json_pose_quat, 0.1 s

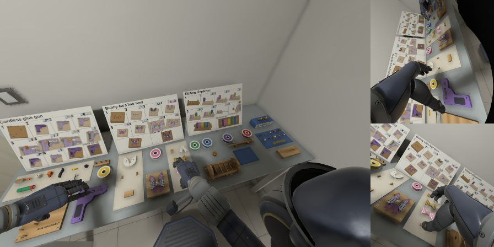R 315 -51 142, 26 18 -95, 96 7 28, 70, tips 15 4 124, 24 89 125, 6 89 125, -10 40 66, -21 39 59. L 310 353 179, 27 17 -95, -43 90 4, 96, tips 15 12 123, 21 -106 124, 4 -106 125, -13 -107 122, -28 -104 102. Base. Camera 108 -20 688, 66 -18 -73, -26 -96 0
{"right": {"position": [0.315, -0.051, 0.142], "rotation": [0.039, 0.665, 0.729, 0.157], "gripper": 0.070, "thumb": [0.015, 0.004, 0.124], "index": [0.024, 0.089, 0.125], "middle": [0.006, 0.089, 0.125], "ring": [-0.010, 0.040, 0.066], "little": [-0.021, 0.039, 0.059]}, "left": {"position": [0.310, 0.353, 0.179], "rotation": [0.151, -0.217, 0.963, 0.054], "gripper": 0.096, "thumb": [0.015, 0.012, 0.123], "index": [0.021, -0.106, 0.124], "middle": [0.004, -0.106, 0.125], "ring": [-0.013, -0.107, 0.122], "little": [-0.028, -0.104, 0.102]}, "base": [0.000, 0.000, 0.000]}

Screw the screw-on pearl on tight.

{"done": true}
